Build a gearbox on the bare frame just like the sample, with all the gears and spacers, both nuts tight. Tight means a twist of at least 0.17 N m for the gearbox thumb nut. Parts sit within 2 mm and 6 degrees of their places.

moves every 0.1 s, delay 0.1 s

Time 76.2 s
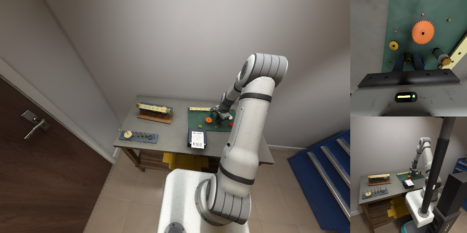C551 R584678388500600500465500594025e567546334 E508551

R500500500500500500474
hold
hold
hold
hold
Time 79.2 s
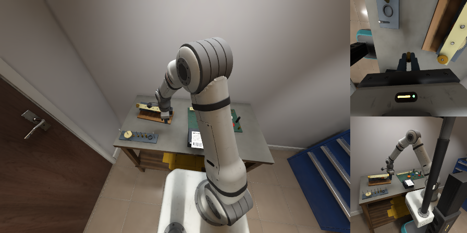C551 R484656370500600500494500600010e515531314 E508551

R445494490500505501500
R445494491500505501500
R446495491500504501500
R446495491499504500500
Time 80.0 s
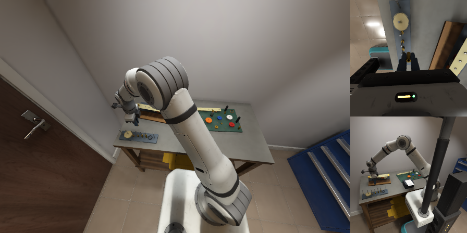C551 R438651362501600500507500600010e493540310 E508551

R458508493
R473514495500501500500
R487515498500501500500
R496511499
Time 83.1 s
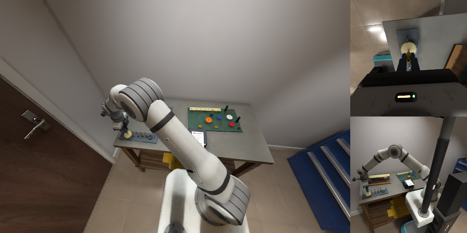C551 R419667359500600500511500599010e479554313 E508551

R500511500
R500506500
hold
hold
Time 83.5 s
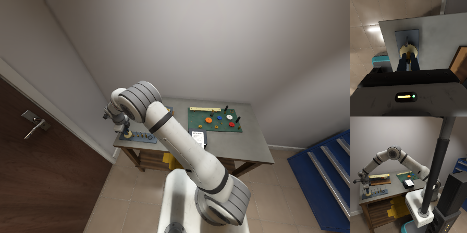C551 R419672359500600500511500599010e478557314 E508551

R500501500500500500540
R500501500500500500540
R500501500500500500540
R500500500500500500540
R500499500500500500540
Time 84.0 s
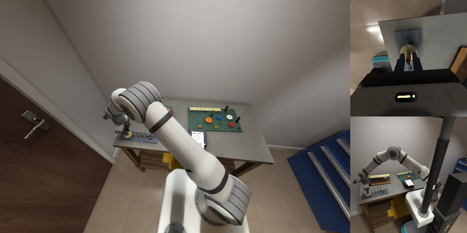C551 R419673359500600500511500599024e478557314 E508551

R500499500500500500532
hold
hold
hold
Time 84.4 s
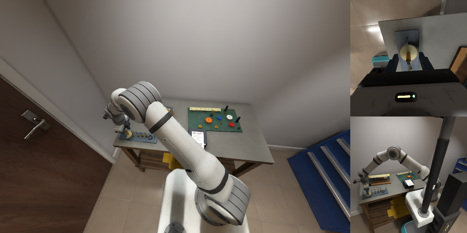C551 R419673359500600500511500599060e478557314 E508551

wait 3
R500498499
R500493499
R501486500
R501472500
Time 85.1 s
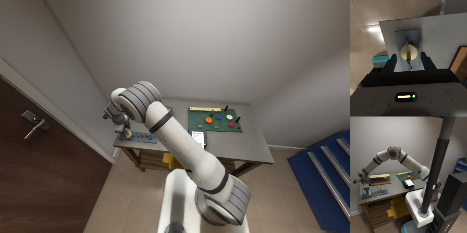C551 R419671359500600500511500599065e478557314 E508551

R500460500
R501451500
R506449502
R522458506
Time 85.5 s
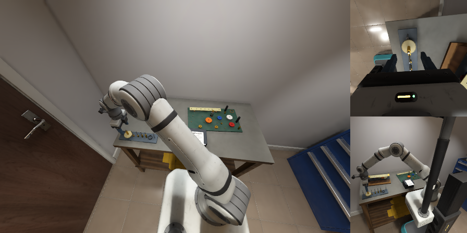C551 R420656359500600500511500599065e482549310 E508551

R540471509
R551485511
R553495511
R554501511500501499500
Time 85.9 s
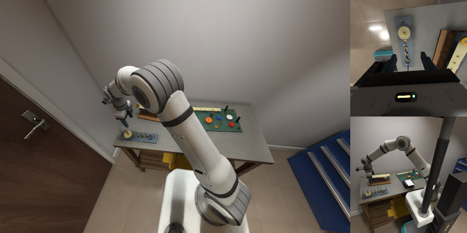C551 R434643362499600500511500599065e494538308 E508551

R554502512
R555502512
R555503512
R554503512
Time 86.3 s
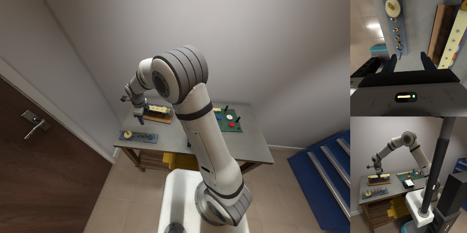C551 R457644367500600500512500599065e505532309 E508551

R554503512
R555503512
R555503512500501500500
R554503512
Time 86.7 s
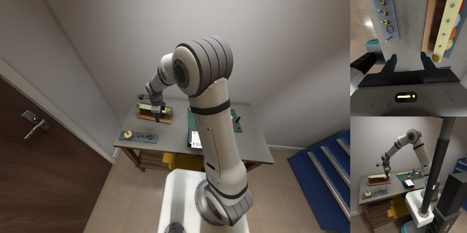C551 R479645372500600500512500599065e516528310 E508551

R554503512
R554503512
R555503511
R555503512
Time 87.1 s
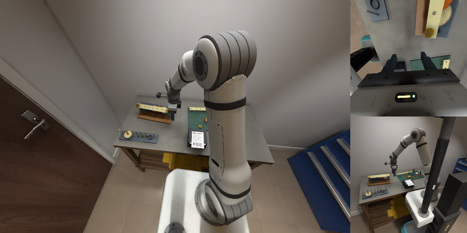C551 R502647377499600500513500599065e526527312 E508551

R554503512500501499500
R554503512
R554503512
R555503512
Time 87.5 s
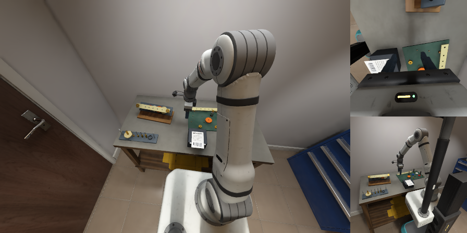C551 R525648382499600500514500599065e536527315 E508551

R554503512
R554503512
R554504512
R552511511
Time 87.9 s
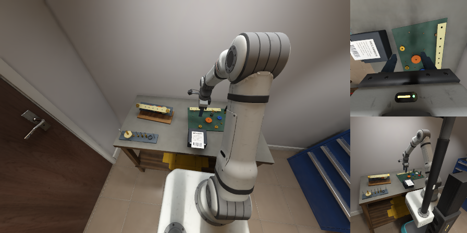C551 R548649387500600500514500599065e546529318 E508551

R546520510500501500500
R530534507
R513542503
R502538500
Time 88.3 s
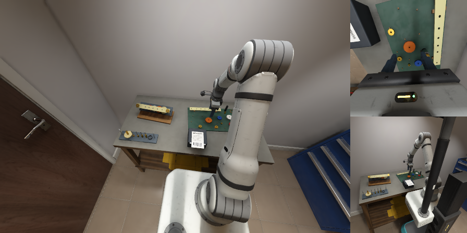C551 R567658391499600499514501599065e555535326 E508551

R500528499501500499500
R500517499
R499509500
R499504500
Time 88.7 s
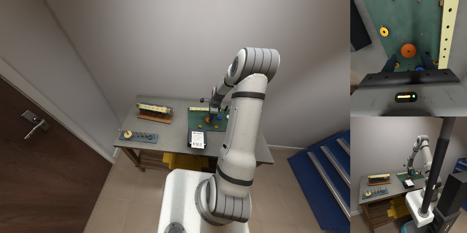C551 R567671391500600500514500599065e557541332 E508551

R500502500
hold
hold
hold
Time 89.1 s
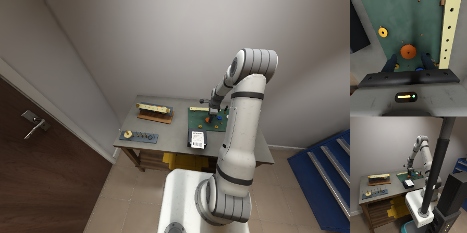C551 R567672392500600500514500599065e557542333 E508551

R500505499
R500510499
R500516500
R500518500
R500514500
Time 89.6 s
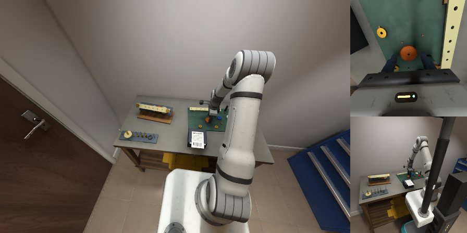C551 R567676392500600500514500599065e557544335 E508551

R500508500
R500503500
hold
hold
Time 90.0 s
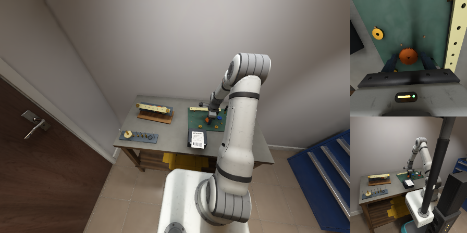C551 R567680392500600500514500599065e558547337 E508551

hold
R500499500500500500460
R500499500500500500460
R500500500500500500460
hold
R500500500500500500460
